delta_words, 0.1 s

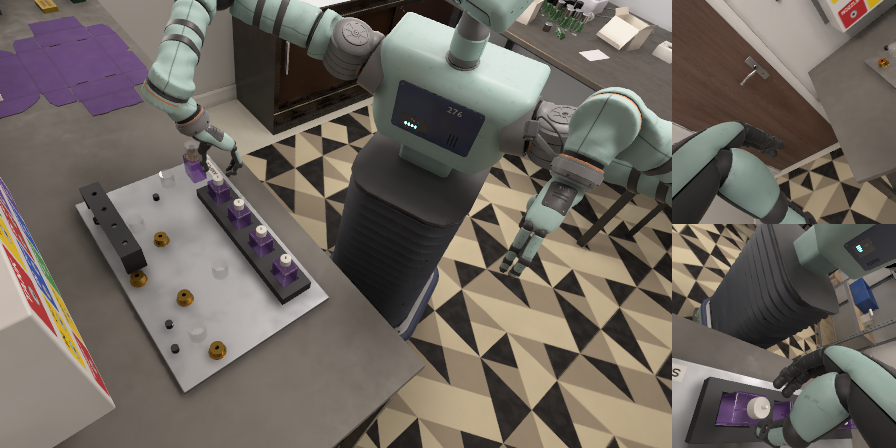R -163 663 662, -13 98 -11, 99 14 9, 34, tips 13 16 105, 20 62 105, 5 62 105. L 338 473 374, 0 100 0, 50 0 87, 81, tips 13 10 103, 18 -89 104, 3 -90 105. Base. Camera 784, 11 77 63, 99 -14 0

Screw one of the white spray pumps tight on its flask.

R down 7 ccw 3 close 2t500502500i500500500m500499500 L right 0 B500500500
